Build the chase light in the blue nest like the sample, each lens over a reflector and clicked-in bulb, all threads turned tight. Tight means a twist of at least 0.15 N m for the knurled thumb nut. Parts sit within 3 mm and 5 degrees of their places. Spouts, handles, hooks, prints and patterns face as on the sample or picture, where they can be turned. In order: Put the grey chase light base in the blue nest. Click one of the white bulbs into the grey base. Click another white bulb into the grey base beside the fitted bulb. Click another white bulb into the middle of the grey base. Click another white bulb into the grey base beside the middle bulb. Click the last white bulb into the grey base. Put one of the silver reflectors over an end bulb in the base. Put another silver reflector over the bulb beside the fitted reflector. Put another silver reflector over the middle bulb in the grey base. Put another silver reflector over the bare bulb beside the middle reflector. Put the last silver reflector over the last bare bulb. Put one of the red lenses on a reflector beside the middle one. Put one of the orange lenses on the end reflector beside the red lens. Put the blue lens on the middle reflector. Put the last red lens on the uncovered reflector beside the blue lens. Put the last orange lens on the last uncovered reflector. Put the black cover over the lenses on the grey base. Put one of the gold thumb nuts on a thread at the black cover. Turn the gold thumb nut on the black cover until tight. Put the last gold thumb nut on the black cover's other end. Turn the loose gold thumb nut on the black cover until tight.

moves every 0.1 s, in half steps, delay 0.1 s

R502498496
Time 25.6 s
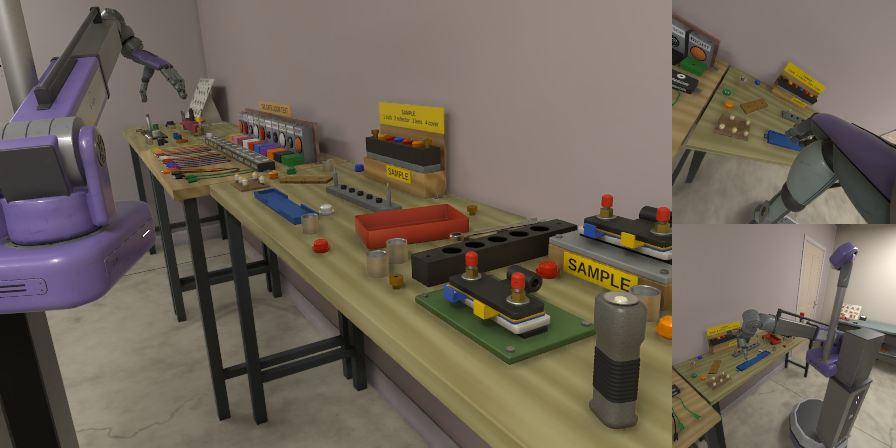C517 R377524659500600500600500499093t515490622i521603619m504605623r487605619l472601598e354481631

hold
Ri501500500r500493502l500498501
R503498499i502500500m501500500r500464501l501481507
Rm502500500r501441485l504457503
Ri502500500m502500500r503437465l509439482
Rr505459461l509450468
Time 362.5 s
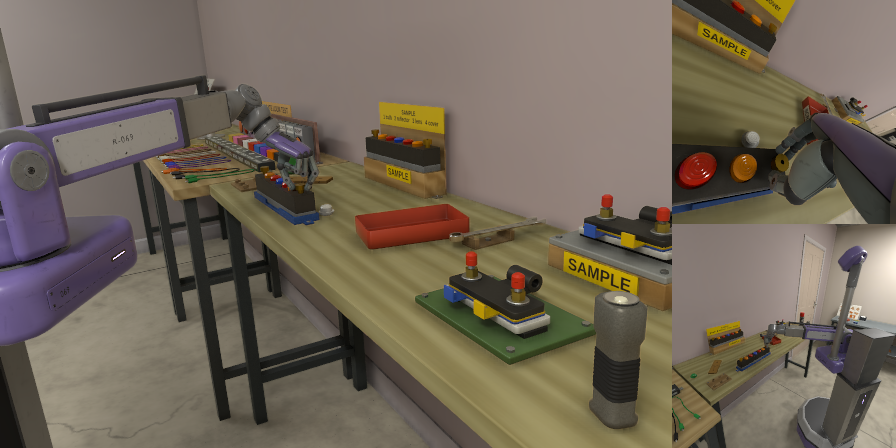C517 R473578580500600499599501513025t515528621i523568623m506568623r492529573l483530563e434528551

R501498496502382501500r500501503l499502505
R501498498502384501500i500502500m500501500r500501503l499502506
R501496498504384501500r500501503l499502506
R502496499504386501500l500501502
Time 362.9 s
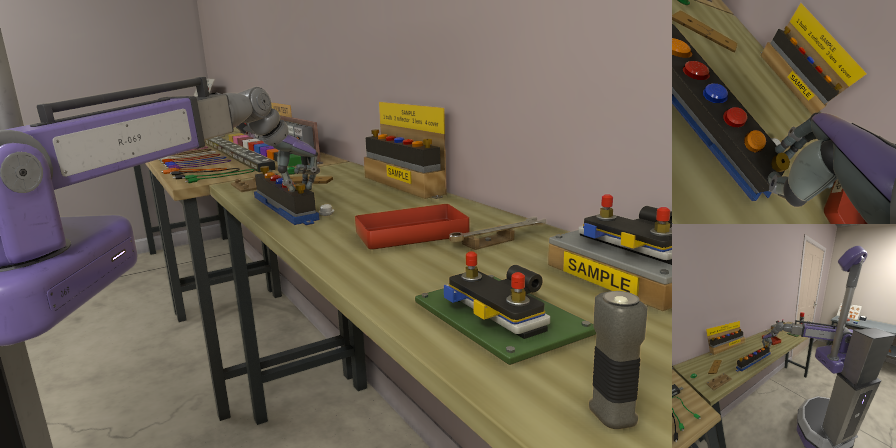C517 R473578579500600498565501576028t515526621i524569623m506569623r492531576l482531568e444528535

R503496497504388501500t500501500m500498500l500501503
R502496499504402501500t500504500i500496500m500495500
R502496499501426502500i500493500
R501498498501458502500i500495500m500495500l500500501
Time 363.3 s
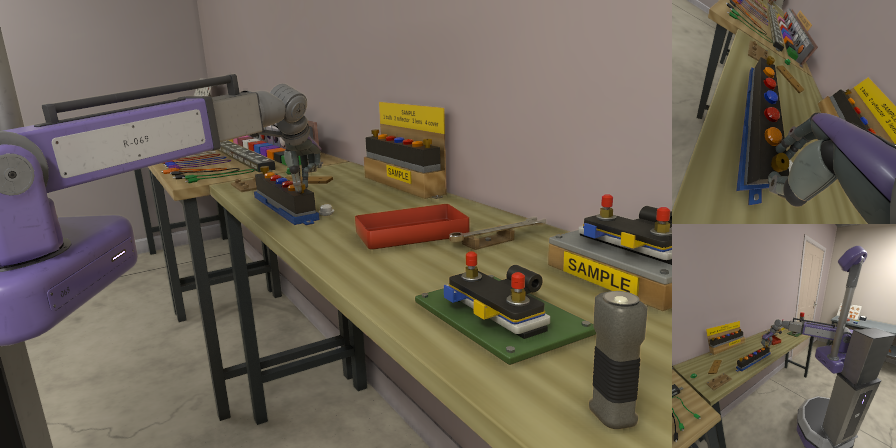C517 R473578579501600500498500600024t515528621i524568623m506567623r492531578l482532570e461528534

Rt500503500m500495500
R499498498t500503501i500502500m500501500
Rm500501500
R499498498500508500500t500501500i500498500m500497499
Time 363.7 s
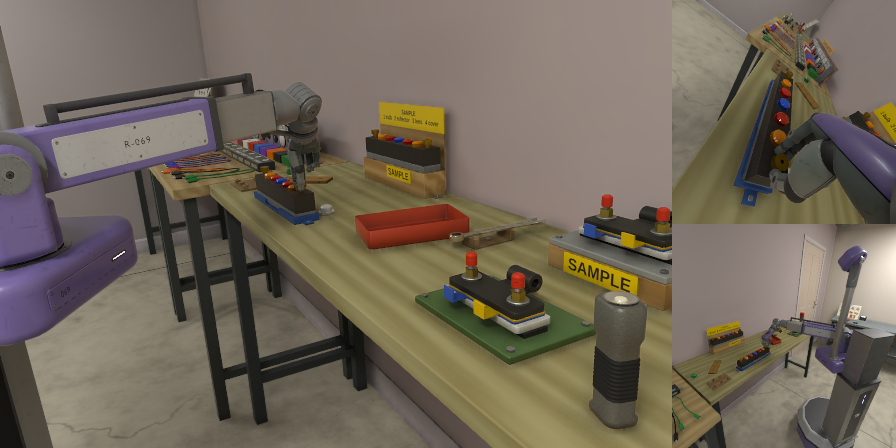C517 R473578579500600500486500599020t516531622i524566623m506565623r492531578l482532570e463528534

R498498499500546500500t500507497i499493499m500492498r500499497l501500498
R498500499500588500500t501513494i499490498m499488496r500499496l501499496
R497498497500610500500t502517493i499490498m499489496l502499496
R499498498500616500500m499489496r500499496l502499496
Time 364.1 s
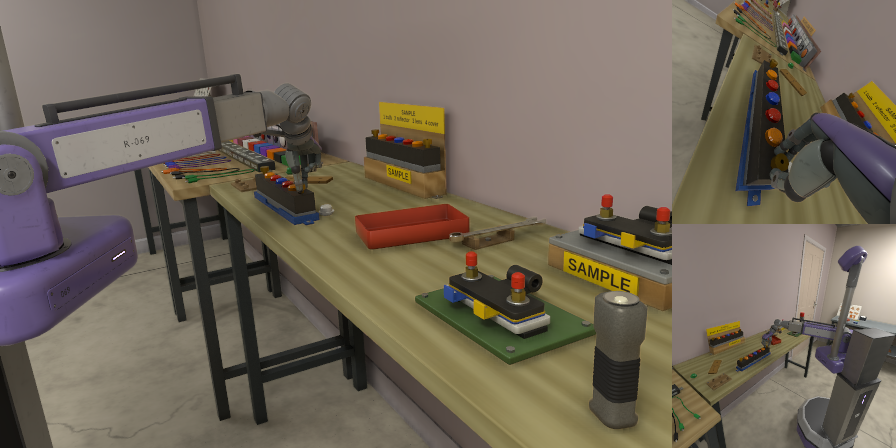C517 R473578579500600500527500596016t515532621i524564623m506563623r492531576l482531568e450528533

R498498499501618498500r500499496l502500496
R498498499501618498500r500499496l501499496
R498498499499618498500i498491498r500499496l501499496
R500498500499616498500r500499496l500499496
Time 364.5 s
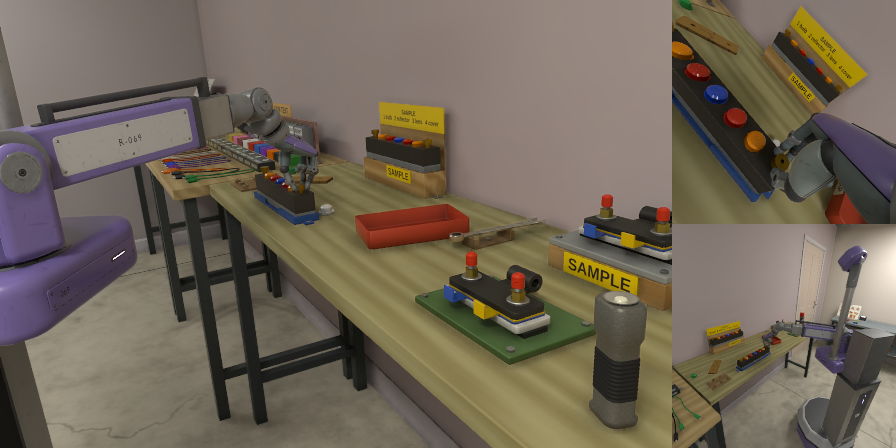C517 R473578579499600500589501545015t515533621i524564623m506562623r492530572l484530563e436528544

R500496500499616498500
R501496498499618498500t504513496i499494499m500492497r500500497
R501498498498620499500t503505499i500499500m500497499r500500501l500500501
R501496498498612499500t503500500i500502500m499500500l500500502
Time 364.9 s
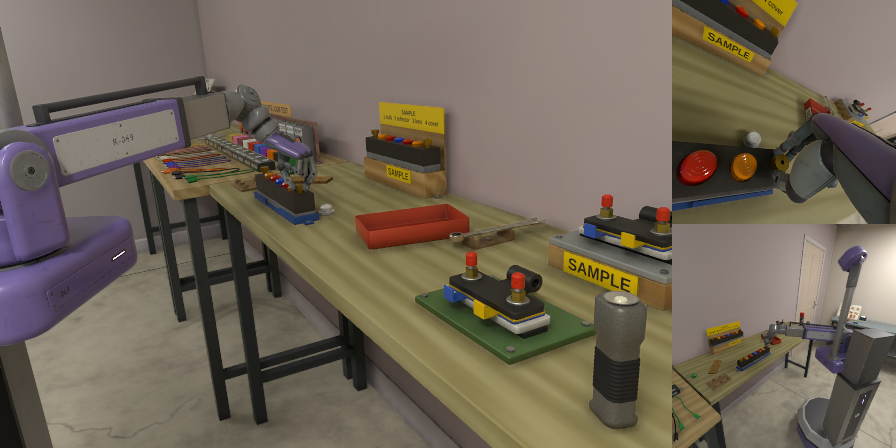C517 R473578580500600501593500464015t510532621i524562623m506563623r492529568l483530559e435528566

R501498498500500500500t505500500m499500499r500500502
Rt506500500i500503500
Rt503500500i500503500m500500499
Rt500498499i500504500m500503500
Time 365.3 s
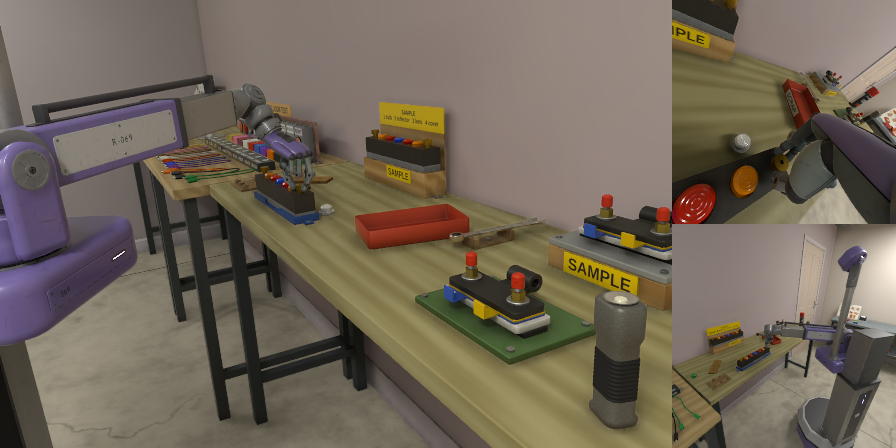C517 R473578579500600501589500454019t514530622i524564623m506564623r492529571l483530561e435528566

Rt501495500i500505500m500507500r500501502l500501503
Rt502495500m501507500r500501503
Rt501497501m501504500r499501503l499502505
R499496498m501500500r499501503l499501505
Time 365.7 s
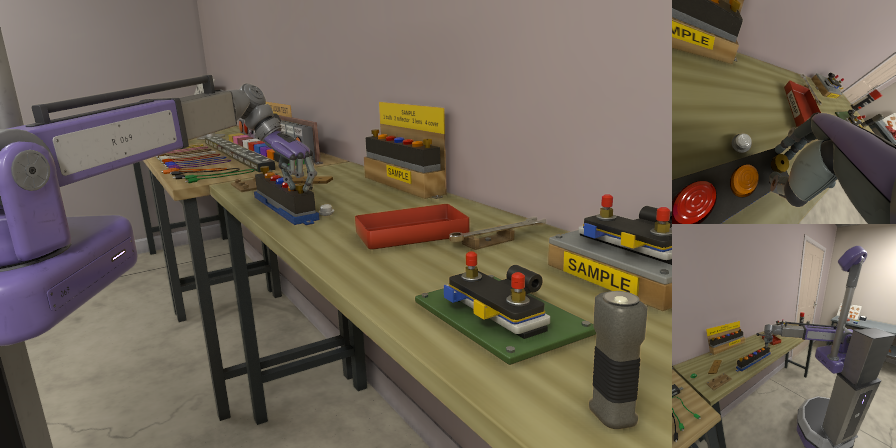C517 R473578580500600501589500455029t515526621i524569623m506570623r492530573l483530563e435528566

R499496498500486500500m500499500r499501503l499501504
R501496498500448500500r500501503
R501498496500412500500r500501502l500501502
R499498496500394500500l500501502
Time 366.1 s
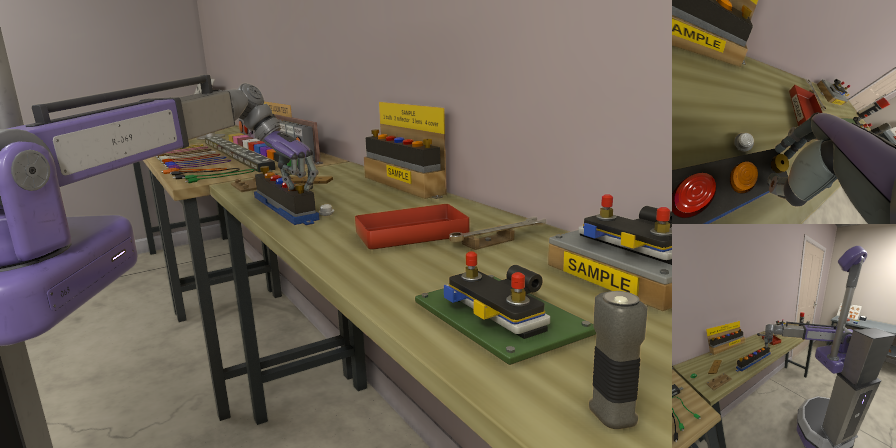C517 R473578580500600500597500477030t515525622i524570623m506570623r491531577l482532568e434528557

R499498496501390498500r500500501l500501503
R499498496502392499500i499500500
R501496496502398499500t500503500i499496500m500498500
R501496498502414499500t500507500i500493500m500494500
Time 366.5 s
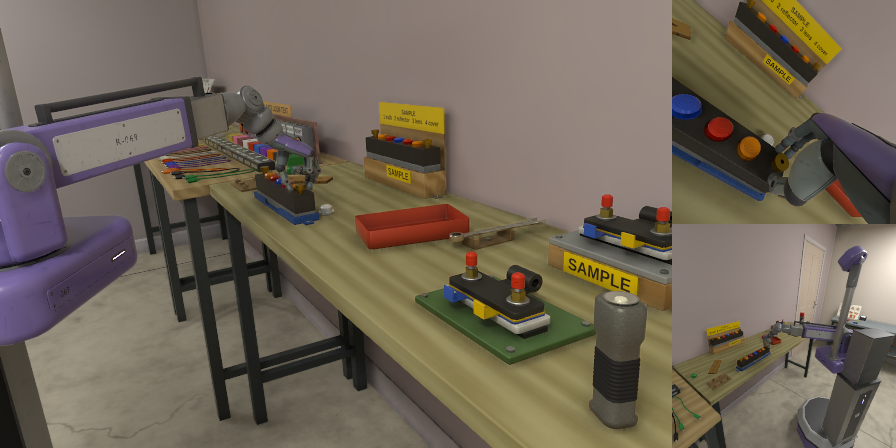C517 R473578579500600499586501551030t515525622i524570623m506570623r491531578l482532570e438528539

R501496498502438501500t500510500m500491500
R501498498502468501500t500505500i500493499m500495500
Rt500505500i500499500m500497500
Rt501507497i499495499m500497498r500500499l501500500
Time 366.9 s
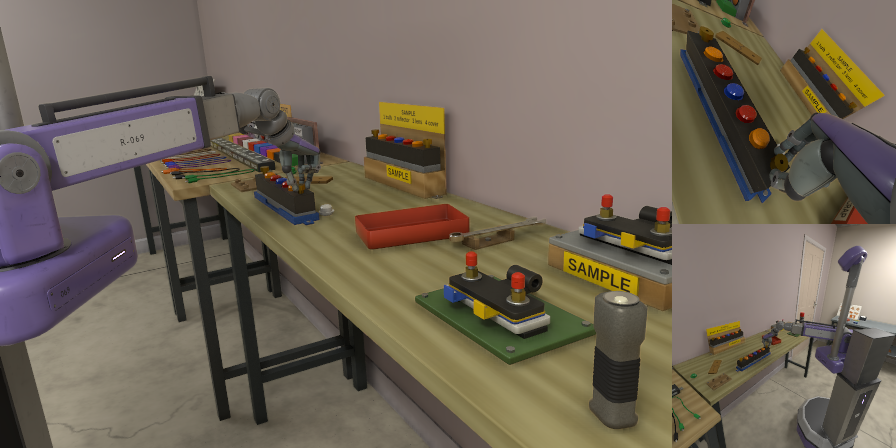C517 R473578579501600500561500579018t515531623i524564623m506564623r491531578l482532570e443528535

Rt502517493i498490498m500492496r500499496l501499497
R501498498502504501500t503525488i497485496m499488494l502499496
R501496498502516501500m499488495r500499496
R499496498500528500500i498486496r500499496l502499496
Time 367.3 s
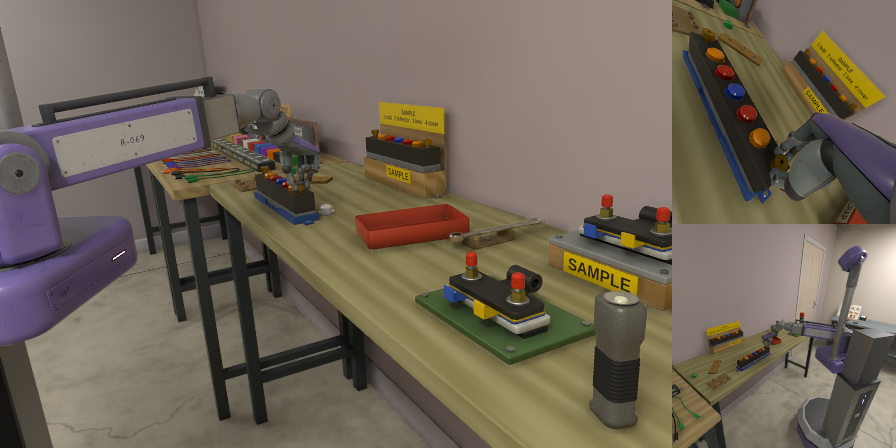C517 R473578579500600501563500578015t515533622i524563623m506562622r492531576l483531567e443529535

R501496498500534500500t503521491i498487497m500490496r500499496l501499496
R501496498500534500500t504518493i498489497m500491497r500499496
R501496498500534500500m500490496r500499496l501499496
R501496498500532500500t507522491i498488497m500489496r500499496l501500496
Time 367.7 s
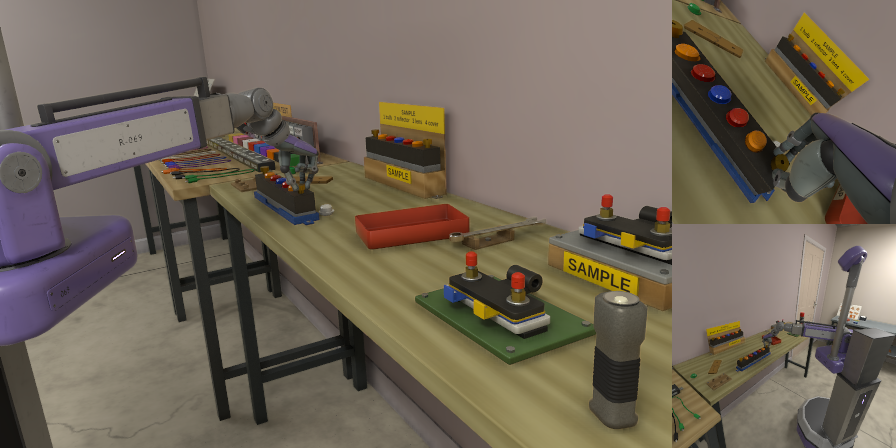C517 R473578580500600501579500561015t511533621i524562623m506563623r492529572l483530563e438528539

R501496496500524500500t508525489i498487496m499487494r500499496
R501496496500516500500t510525489r500499496
R501496496498512499500r500499496l500500498
R501496496498512499500t511525489r500500496
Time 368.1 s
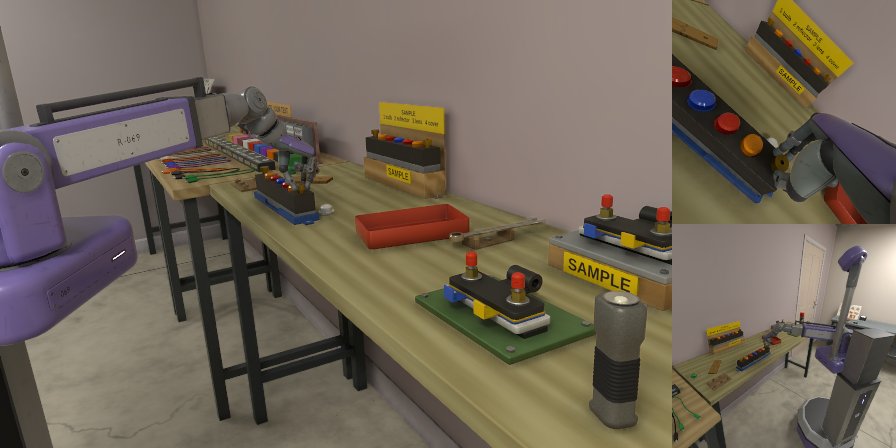C517 R473578580500600501588500547014t510533621i525561622m506563622r492528568l484530558e437528541

R501496496500512500500
R501496496500510500500
R501496496500512500500t513525489r500501497l500501500
R501496496500512500500
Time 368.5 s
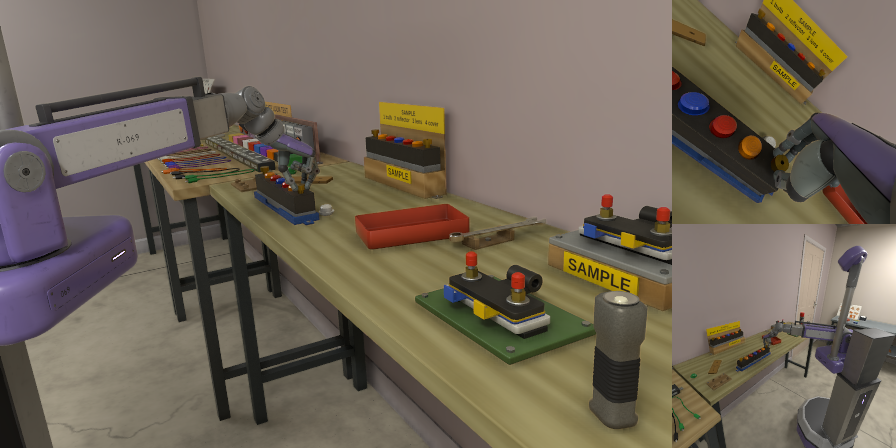C517 R473578580500600500591500541014t510533621i525561622m506563622r492528566l483530557e436528543

R501496496500512500500
R501496496500512500500t514526488i496487496
R501496498500512500500
R501496496500512500500
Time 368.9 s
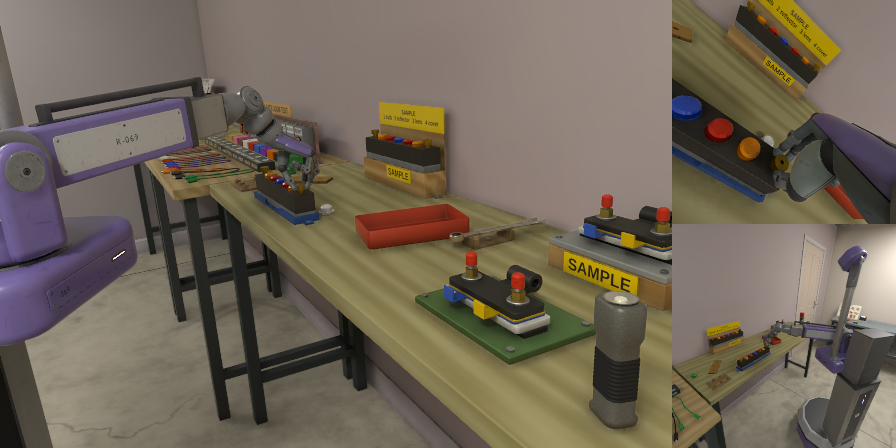C517 R473578580500600501594500533014t510533621i525561622m506563622r492529564l483531556e435528545

R501496496500512500500
R501496496498512499500t515526488
R501498498500498500500
hold
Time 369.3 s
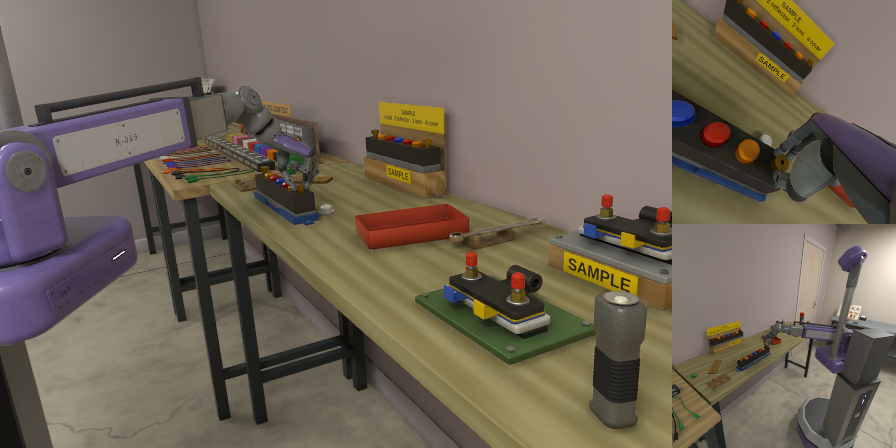C517 R473578580500600500596500527014t510533621i524561623m506563622r492529564l483531556e434528546

hold
R501498498500500500500
Rt516526488
R499498498
R496498499
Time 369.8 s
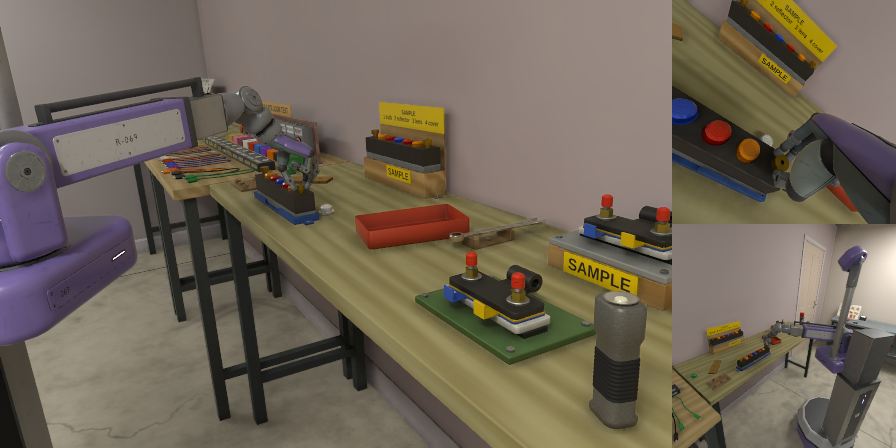C517 R473578580500600501595500530014t511533622i524562623m506563622r492529564l483531556e435528545

R494498498
R494498498
hold
hold
hold
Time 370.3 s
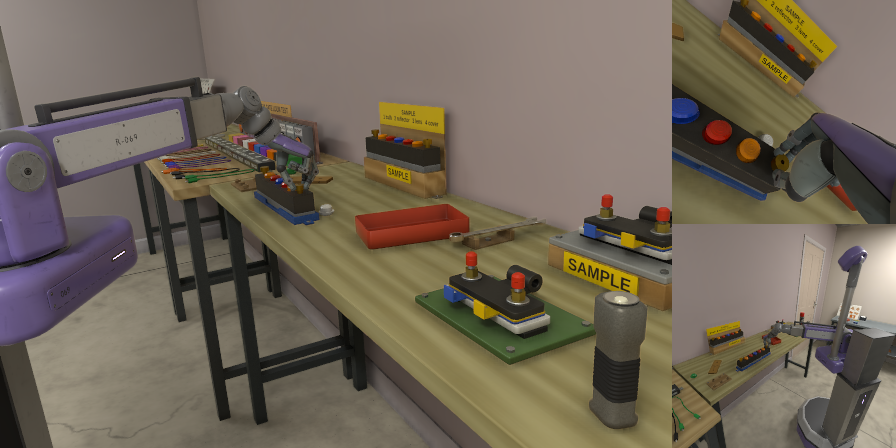C517 R473578580500600501595500530014t512533622i524562623m505563622r492529564l483531556e434528545

hold
Rt511518494i498490498m500491497
Rt503504499i500498499m500498499r500500499
Rt500499500i500501500m500501500r500500499l500500499
Rr499500500l500500499
Rt502499500i500501500r499500500l500500501
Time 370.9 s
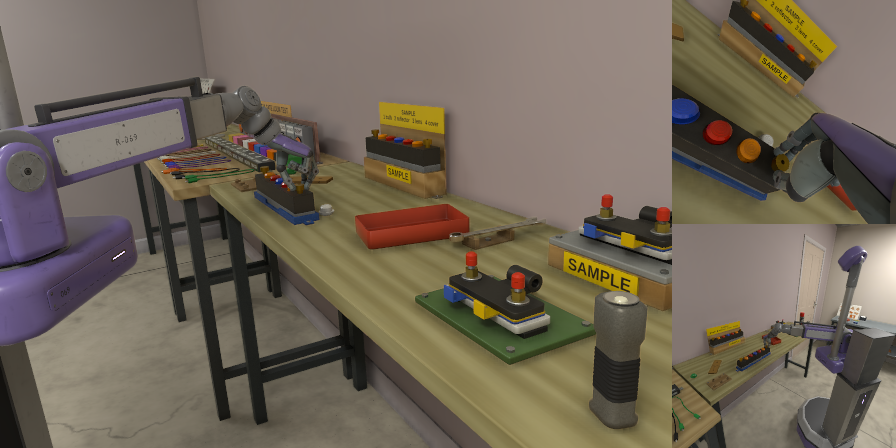C517 R472578580500600501595500530018t510532622i524564623m506566623r492529564l483531555e434528545

Rt502499500i500501500m500500499r500500501l500500501
Rt502496500i500505500m500503499r501500500
Rt503492500i499509500m500506500r500500503l500501504
Rt503494500i499507499m500506500r500501506l500500506
Rt503497500i500502499m500503500l500500510
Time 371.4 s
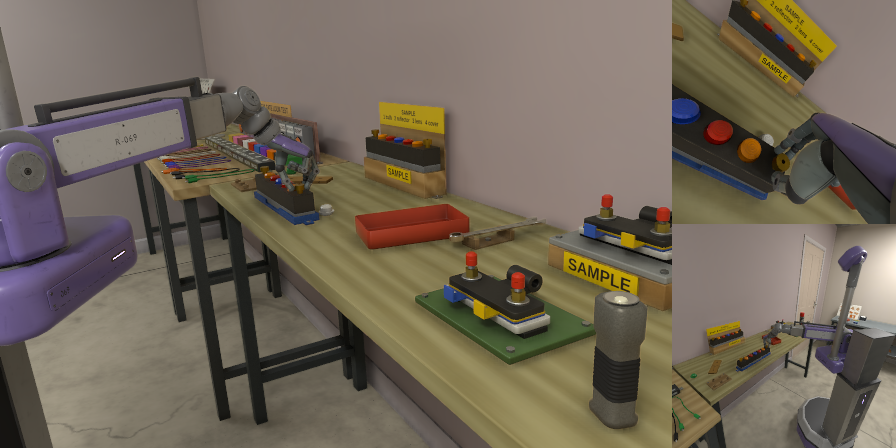C517 R472578580500600501595500530031t513526622i524571623m506571623r492529567l482531559e434528546

Ri500498500m501499500
Rr499501503l500501507
Rr499501503l500501506
Rr499501503l500501504
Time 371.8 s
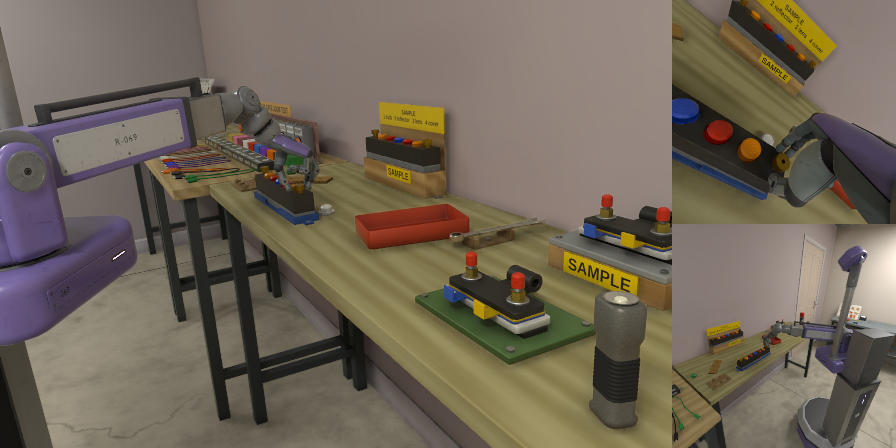C517 R472578580500600501595500530030t514525622i524570623m507570623r492530573l482531567e434528546

Rr500501503
R501494498r500500502l501501502
R501480498r500500502
R501462498
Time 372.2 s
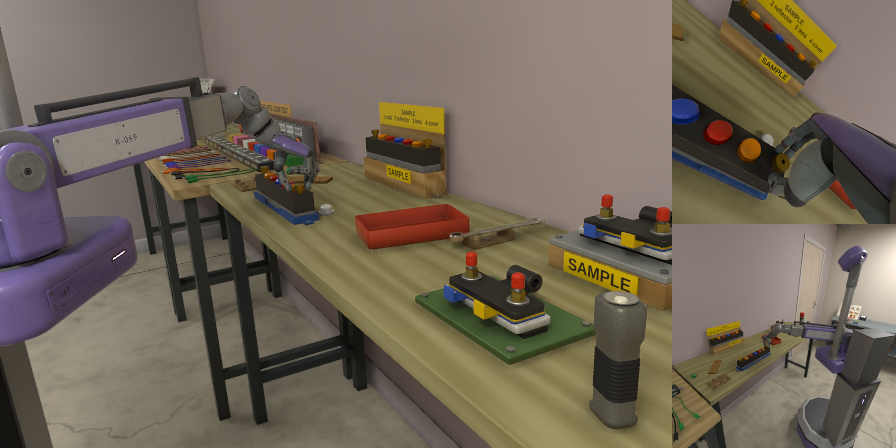C517 R472577580500600501595500530029t515525622i524569623m507570623r492531577l482532570e434527546

R499442498
R499432498t500497500i500503500m500503500
R499430498t500494500i500507500m500506500
R500438500498500499500t500491500i500510500m500509500
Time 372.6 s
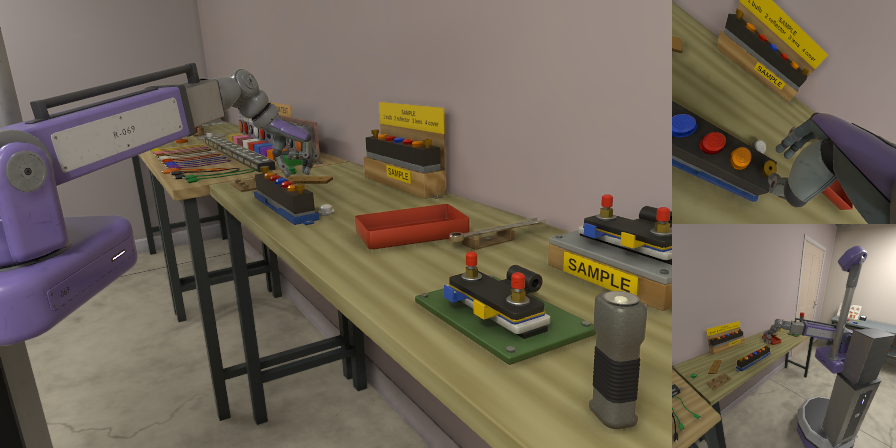C517 R472565580500600501595500530032t514524622i524571623m507571623r492531578l482532570e434517546

R501452498t501489500i500511500m500511500
R501468498t501490500i500509500m500510500
Ri500506500
hold
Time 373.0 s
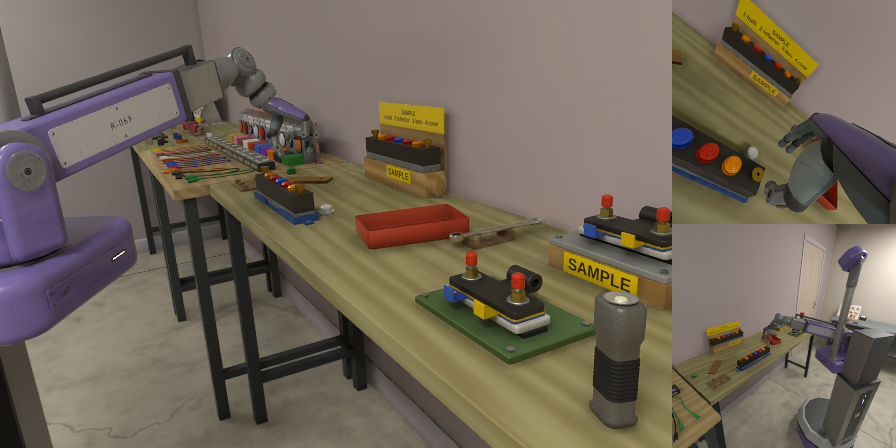C517 R472556580500600500595500530056t515513622i524583623m507583623r492531578l482532570e434511546

hold
hold
hold
hold
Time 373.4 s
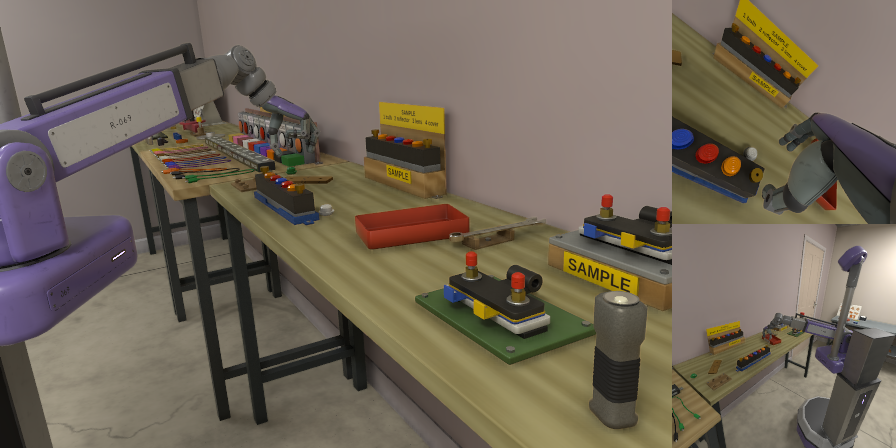C517 R472556580500600500595500530059t515511622i524585623m507585623r492531578l482532570e434511546

hold
hold
hold
hold
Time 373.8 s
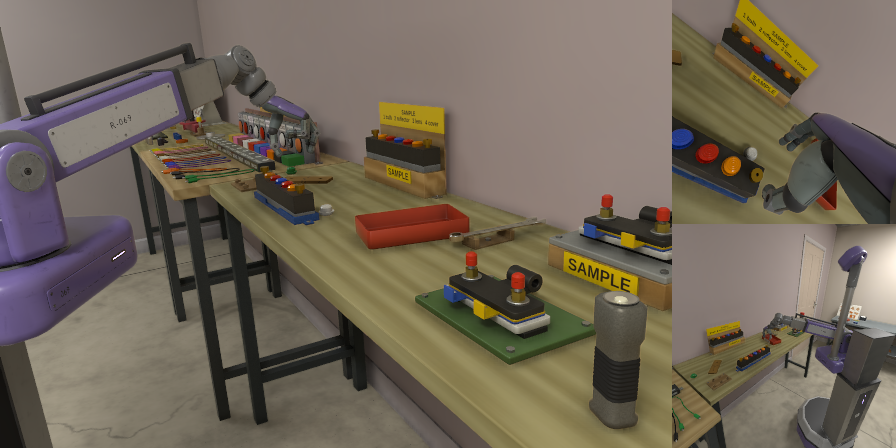C517 R472557580500600500595500530059t515511622i524585623m507585623r492531578l482532570e434511546

done
